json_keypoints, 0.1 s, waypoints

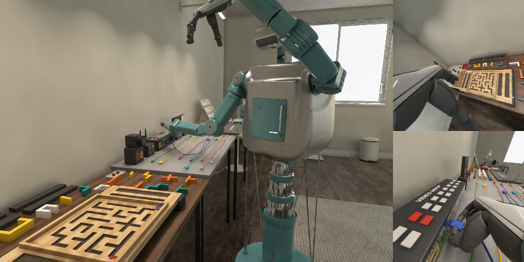R 259 -766 35, 34 -48 -81, -81 -58 0, 6, tips 20 30 108, 18 59 110, 6 45 63. L 558 100 574, 0 0 -100, -100 0 0, 96, tips 15 12 123, 21 -106 124, 4 -106 125. Base. Camera 1066 794 436, -55 -81 -18, -83 56 0
{"right": {"points": [217.8, -708.7, 131.8, 269.5, -758.8, 34.9, 248.2, -774.2, 35.1], "thumb": [19.9, 30.3, 108.3], "index": [17.9, 58.8, 110.1], "middle": [6.4, 44.5, 62.7]}, "left": {"points": [558.1, 100.5, 694.1, 500.0, 100.3, 574.1, 616.0, 100.3, 574.0], "thumb": [15.2, 12.0, 123.1], "index": [21.2, -105.7, 124.2], "middle": [4.1, -106.2, 125.3]}, "base": [0.0, 0.0, 0.000]}

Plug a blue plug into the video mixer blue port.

{"right": {"points": [223.9, -717.7, 130.5, 274.5, -770.5, 34.8, 258.6, -782.6, 35.2], "thumb": [23.6, 59.2, 88.2], "index": [25.9, 30.5, 87.2], "middle": [6.4, 44.6, 62.7]}, "left": {"points": [558.0, 99.1, 694.3, 500.0, 99.1, 574.3, 616.0, 99.2, 574.3]}, "base": [-0.3, -0.2, 0.000]}
